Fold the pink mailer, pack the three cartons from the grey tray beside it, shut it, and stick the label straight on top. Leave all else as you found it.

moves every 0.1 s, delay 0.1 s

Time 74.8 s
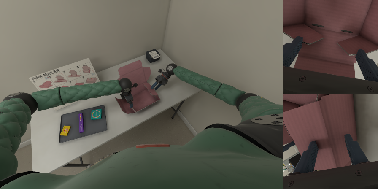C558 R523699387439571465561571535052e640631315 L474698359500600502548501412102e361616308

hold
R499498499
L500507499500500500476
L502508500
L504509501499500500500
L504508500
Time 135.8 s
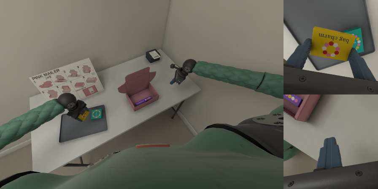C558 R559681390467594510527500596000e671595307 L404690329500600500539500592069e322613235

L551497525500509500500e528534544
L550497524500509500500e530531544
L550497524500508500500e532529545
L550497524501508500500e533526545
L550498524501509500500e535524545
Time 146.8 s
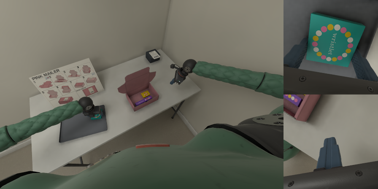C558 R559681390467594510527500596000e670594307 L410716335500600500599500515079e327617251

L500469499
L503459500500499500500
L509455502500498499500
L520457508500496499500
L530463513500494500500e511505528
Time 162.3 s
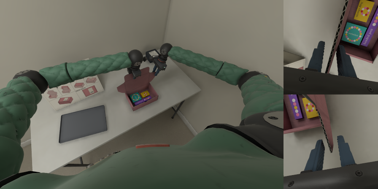C558 R526676409471595488455497589016e639611334 L485661390486595527543530415024e376600328

L499497500516500508500
L500497498516500508500
L500497497517500508500
L500497496517500509500
L500498497516500509500e513497509
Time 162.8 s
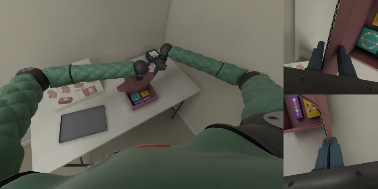C558 R526676409471595489454496589002e639611334 L485660390473580553537560428026e379599330

Re494500506 L501498497516500509500
L501499497517500508500
L501499497517500508500
L500499496516500509500
L500499496516500509500
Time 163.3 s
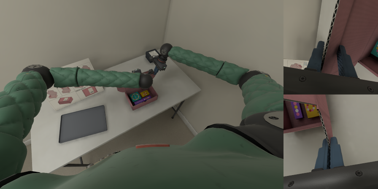C558 R526676409471595489455496589002e639610335 L486659389463557573526582449026e385598334

L500500497517500509500
L500500497517500509500e520500509
L500500497516500509500
L500500497516499508500
L500500497516500508500
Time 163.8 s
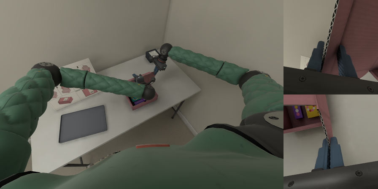C558 R526676409471595489455496589002e639610335 L486659388456524587511597479026e393598337

L501501498516500508500e509531488
L500501497514500508500e497556469
L496501494503499502500e485558460
L492500494490499495500e479542464
L490499494484500492500e479523474
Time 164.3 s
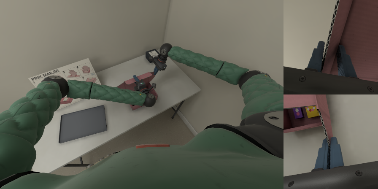C558 R525676409471595489455496589002e639611335 L486660386455509589504600492024e390619324

L490500494483500492500
L490499495482500491500
L490499494482500491500
L489499492483500491500
L487498491482500491500e483499490
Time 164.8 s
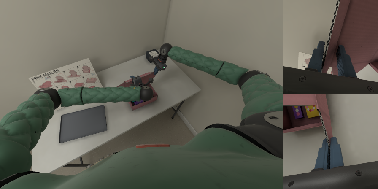C558 R526676410471595489455497589002e639611335 L481660384459543580519590461024e380622316

L485497490482499492500e483498491
L484497490482499492500e484499490
L483498489483499491500e482500487
L481497488484500490500
L478498488485502488500
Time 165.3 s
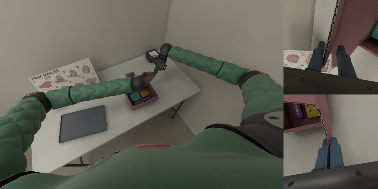C558 R526676410471595489455497589002e639610335 L474659379467572561532569435024e369622309

L477500489488504486500
L474502490490505484500
L474504490491506483500
L475504492492505483500
R499498499 L476506492492505482500
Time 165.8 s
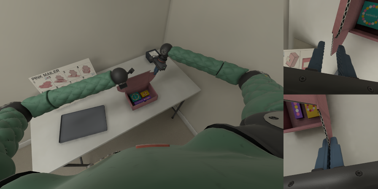C558 R526676410471595489455497589002e639611335 L461661375494589545542544420024e350620292

L480507494491505483500
L484510496490504484500
L493512499488502486500
L501515501486501489500
L507524503487500493500e511506511
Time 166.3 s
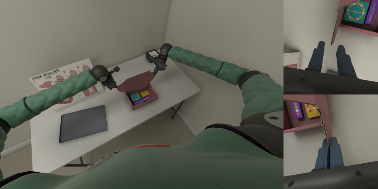C558 R526676410471595489455497589002e640611336 L455666373522594527545515412024e343618282

L509530504491500497500
L507521502
L502507500499500500500
hold
hold
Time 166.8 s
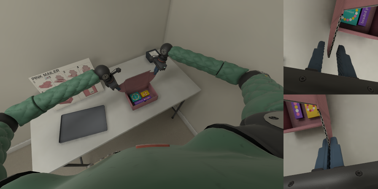C558 R526676410471595489455497589002e639610335 L457676375526595516546503411024e346621284

hold
hold
R500498499 L500499499
hold
R500498499 L500498499
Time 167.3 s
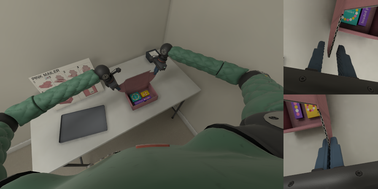C558 R526676410471595489455497589002e640610335 L457676375526595517546503411024e346621285

hold
hold
hold
L500499499500500500476
hold
hold
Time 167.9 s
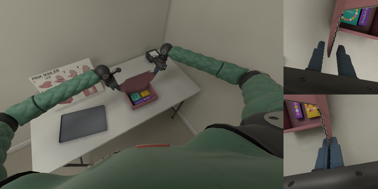C558 R527676410471595489455497589002e640610335 L457676375526595516546503411003e346621285

L499499498
R500498496501504501500 L500499497501496500500
R501498493501512502500 L502499494502489500500
R503499489502518502500 L504500492503484500500
R503498488502519503500 L505500492504483500500
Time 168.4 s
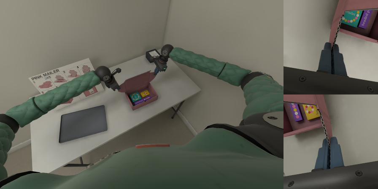C558 R527676408469595495468495595002e643611331 L458676373523595522557505418002e347623282

R502499488502519503500 L506500492504482500500
R501500489502519503500 L506501493504482500500
R501500489502520504500 L506502492504482500500
R500501488503519504500 L506502492505482500500
R500501488503519505500 L508502491505481500500
